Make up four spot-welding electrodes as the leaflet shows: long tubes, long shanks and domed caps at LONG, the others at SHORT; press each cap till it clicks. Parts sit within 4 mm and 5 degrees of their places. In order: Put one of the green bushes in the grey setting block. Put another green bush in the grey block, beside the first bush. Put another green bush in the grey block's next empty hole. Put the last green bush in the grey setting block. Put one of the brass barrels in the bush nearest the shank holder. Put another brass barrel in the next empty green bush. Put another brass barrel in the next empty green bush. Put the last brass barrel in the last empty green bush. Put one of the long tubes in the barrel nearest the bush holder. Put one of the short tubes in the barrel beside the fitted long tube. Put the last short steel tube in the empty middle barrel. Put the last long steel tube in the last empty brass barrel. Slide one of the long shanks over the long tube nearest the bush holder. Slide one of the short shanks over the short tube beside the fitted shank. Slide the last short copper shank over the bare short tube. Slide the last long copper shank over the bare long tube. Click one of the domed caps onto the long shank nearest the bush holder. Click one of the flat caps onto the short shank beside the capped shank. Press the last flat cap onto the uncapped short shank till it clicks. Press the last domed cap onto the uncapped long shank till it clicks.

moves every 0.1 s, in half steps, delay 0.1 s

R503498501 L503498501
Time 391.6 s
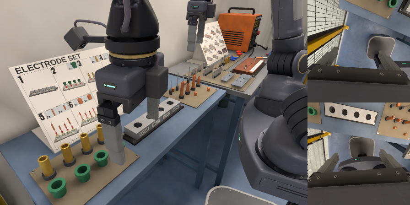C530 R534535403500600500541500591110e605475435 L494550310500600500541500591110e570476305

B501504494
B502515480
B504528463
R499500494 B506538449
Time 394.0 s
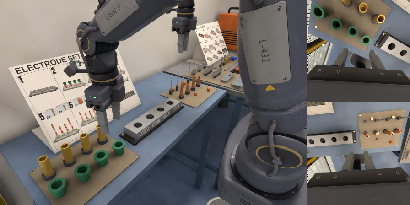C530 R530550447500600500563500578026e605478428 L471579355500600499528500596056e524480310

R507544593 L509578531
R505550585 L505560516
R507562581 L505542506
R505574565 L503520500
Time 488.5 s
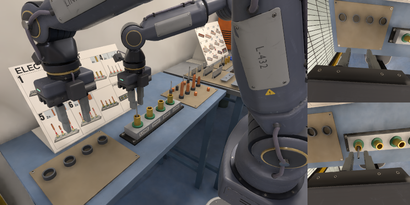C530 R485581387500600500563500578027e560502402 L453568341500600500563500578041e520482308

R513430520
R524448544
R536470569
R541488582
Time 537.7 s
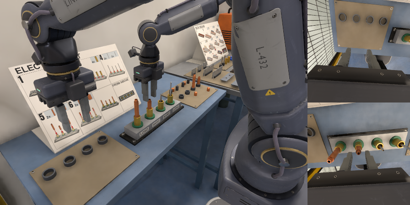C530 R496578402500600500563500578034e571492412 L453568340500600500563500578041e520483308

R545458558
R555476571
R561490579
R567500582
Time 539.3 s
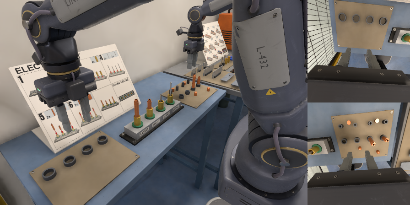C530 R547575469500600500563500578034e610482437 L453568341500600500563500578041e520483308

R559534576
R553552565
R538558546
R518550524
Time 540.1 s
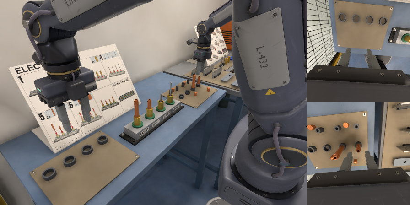C530 R563591490500600500563500578034e610487446 L453568341500600500563500578041e520483308

hold
R500514500
R499528498
R502538499
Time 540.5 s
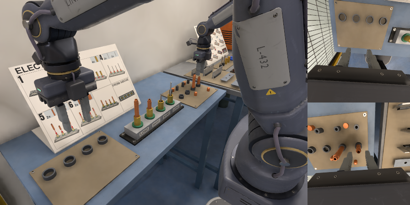C530 R562594490500600500563500578034e609488447 L453568341500600500563500578041e520483308

R502540499
R502538499
R502532499
R502516499
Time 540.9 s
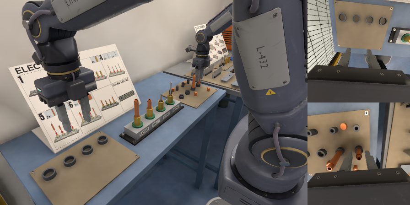C530 R562603490500600500563500578034e606492450 L453568341500600500563500578041e520483308

hold
hold
R502498499500500500466
hold
hold
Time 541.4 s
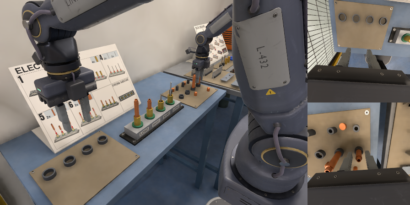C530 R562603490500600500563500578034e605492451 L454568341500600500563500578041e520483308

hold
hold
hold
R502496499
R502480499
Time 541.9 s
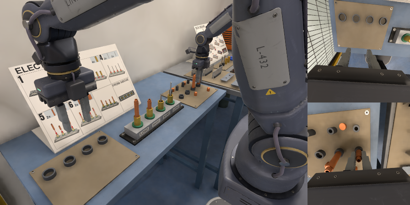C530 R562603490500600500563500578015e605492451 L453568341500600500563500578041e520483308

R502458499
R500436497
R499420496
R492414486
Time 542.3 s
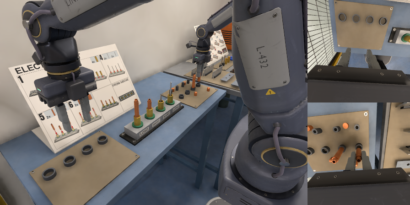C530 R562591489500600500563500578015e610487446 L454568341500600500563500578041e520483308

R482420474
R471430459
R462442448
R455452436
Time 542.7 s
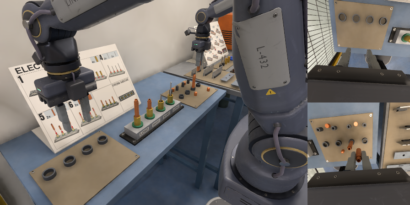C530 R556575481500600500563500578015e613482439 L453568341500600500563500578041e520483308

R448460426
R443470420
R439478415
R439482415
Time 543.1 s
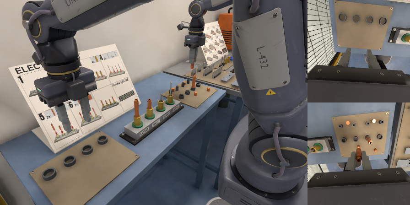C530 R543568464501600500563499578015e609480434 L453568341500600500563500578041e520483308

R439480415
R440480413
R441482414
R438482414
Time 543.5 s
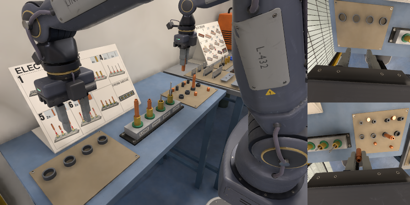C530 R531565447501600500563499578015e604480431 L453568341500600500563500578041e520483308

R438482414
R439486415
R439492415
R442508419
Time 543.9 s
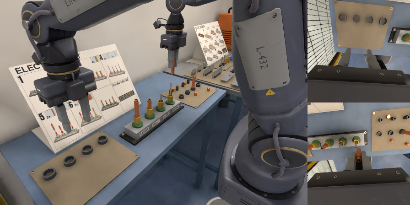C530 R515562426501600500563499578015e591482423 L453568341500600500563500578041e520483308

R449524428
R469534453
R487536477
R498522494
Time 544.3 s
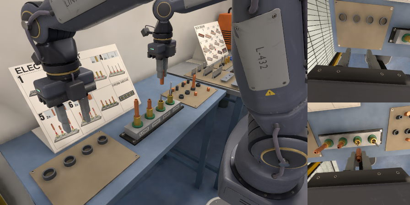C530 R507569415501600500563499578015e582486419 L453568340500600500563500578041e520483308

hold
hold
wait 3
R506500501
hold
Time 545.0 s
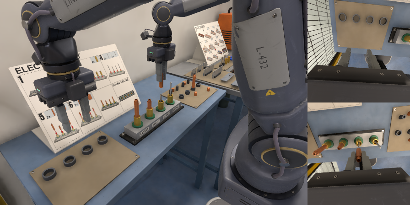C530 R507570415500600500563500578015e581486419 L453568340500600500563500578041e520483308

R504498502
hold
hold
R503512500
R500526500
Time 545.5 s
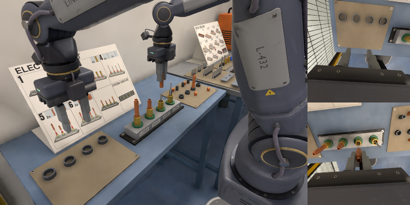C530 R507571415500600500563500578015e581486419 L453568340500600500563500578041e520483308

R500530500
R501526502
R503520500
R503518500
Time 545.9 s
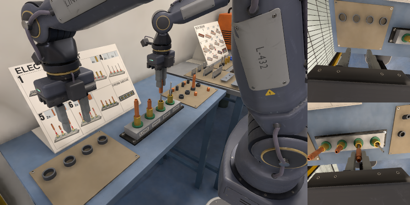C530 R507577415501600500563500578015e579488419 L453568340500600500563500578041e520483308

R503524500
R504532499
R504530499
R503524500
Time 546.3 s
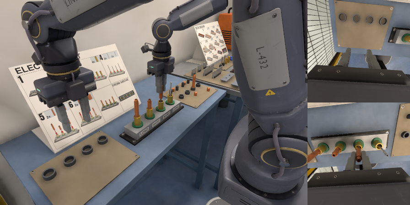C530 R507583415501600500563500578015e577489419 L453568340500600500563500578041e520483308

R503522500
R503522500
R503522500
R503520500
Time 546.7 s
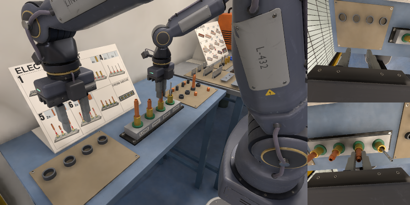C530 R507589415500600500563500578015e575491420 L453568340500600500563500578041e520483308

R503512500
hold
hold
R503498500500500500519
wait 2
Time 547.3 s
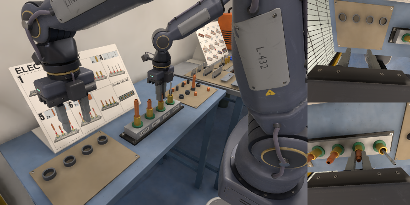C530 R507590415501600500563500578015e574491420 L453568340500600500563500578041e520483308

hold
hold
hold
R503496500
R503480500
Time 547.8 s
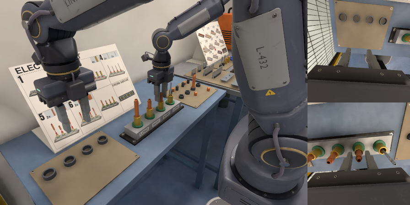C530 R507590415501600500563500578034e574491420 L453568340500600500563500578041e520483308

R503460500
R504438502
R509424508
R524430527
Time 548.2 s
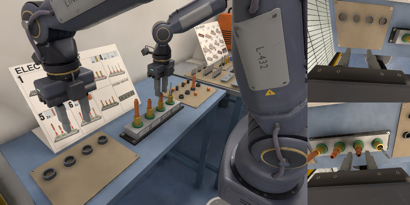C530 R507580415500600500563500578034e579488419 L453568340500600500563500578041e520483308

R538444549
R552468566
R559484576
R561496582
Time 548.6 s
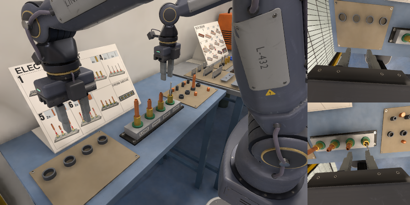C530 R516570427500600500563500578034e591483425 L453568341500600500563500578041e520483308

R563504585
R566508585
R566508585
R563508585
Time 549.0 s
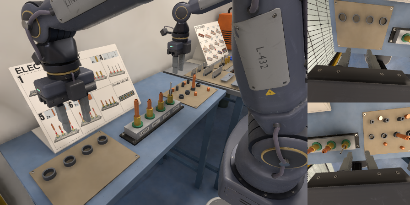C530 R529571445500600500563500578034e601481431 L453568341500600500563500578041e520483308

R565510584
R565512584
R565516584
R561526579
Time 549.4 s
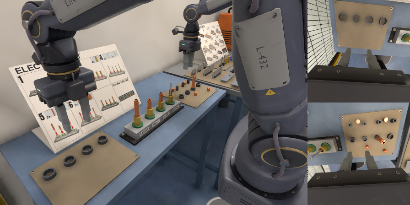C530 R543574464500600500563500578034e608481436 L453568341500600500563500578041e520483308

R556536573
R537538547
R518534524
R507518509
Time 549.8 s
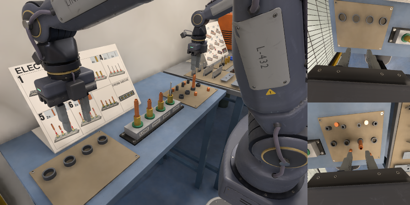C530 R553582477500600500563500578034e609484441 L454568341500600500563500578041e520483308

hold
hold
hold
R502500499
R502502499
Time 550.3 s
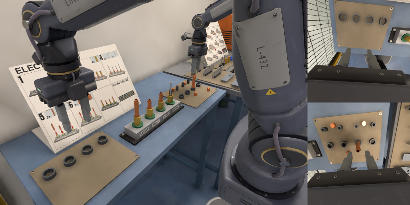C530 R553583478500600500563500578034e609484441 L453568341500600500563500578041e520483308

R500514497
R499530496
R500540497
R502542499
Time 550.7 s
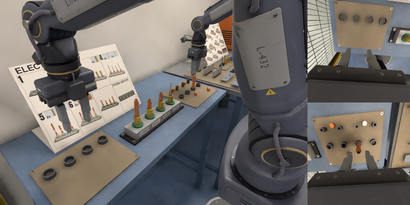C530 R553588478501600500563500578034e607486442 L453568341500600500563500578041e520483308

R502540499
R502532499
R502518499
hold
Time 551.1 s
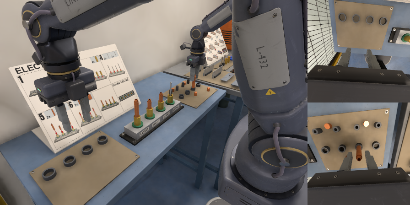C530 R553596478501600500563500578034e604488444 L453568341500600500563500578041e520483308

hold
R502498499501500502466
hold
hold
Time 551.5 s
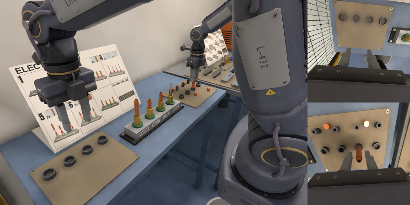C530 R553596478500600500563500578034e604488444 L453568341500600500563500578041e520483308

R503498500
hold
hold
hold
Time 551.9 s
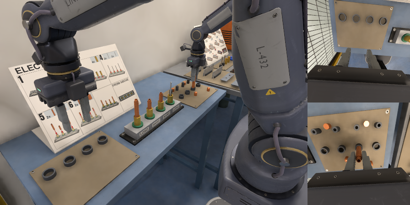C530 R553596478500600501563500578016e604488444 L453568341500600500563500578041e520483308

hold
R502496499
R502482499
R502462499
R497440492
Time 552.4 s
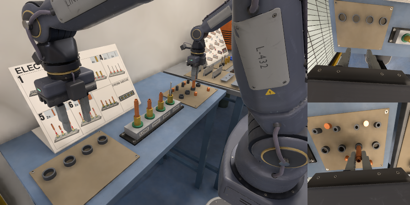C530 R553592478500600501563500578015e606486443 L453568341500600500563500578041e520483308

R492426483
R482424471
R472432458
R463440445
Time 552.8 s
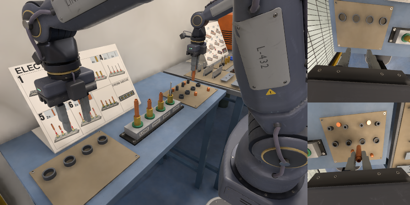C530 R549577472500600501563500578015e610482437 L454568341500600500563500578041e520483308

R458446439
R452446431
R452450428
R450452425
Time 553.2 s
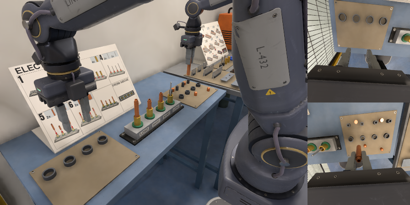C530 R538565457500600501563499578015e608480432 L453568341500600500563500578041e520483308

R450454425
R448456424
R447458422498500501500
R448466424
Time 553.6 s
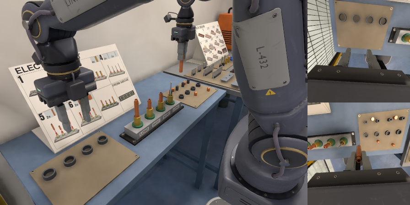C530 R526556440500600500563500578015e602479427 L453568341500600500563500578041e520483308

R453476430
R467496447
R480512468
R493510488
